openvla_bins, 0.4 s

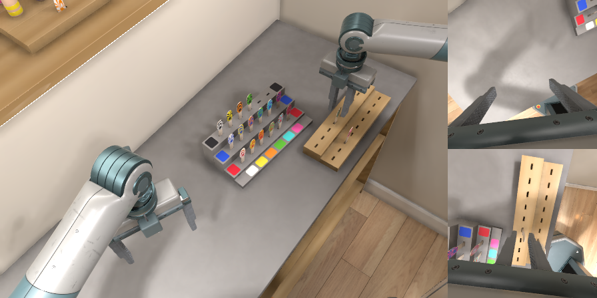R 319 -113 1086, 8 57 82, 77 49 -42, 28. L -128 183 786, 8 56 82, 88 -43 21, 128. Base. Camera 952, -8 -56 -82

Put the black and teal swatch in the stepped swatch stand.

128 129 129 128 128 128 55 128 128 128 128 128 128 255 128 128 128
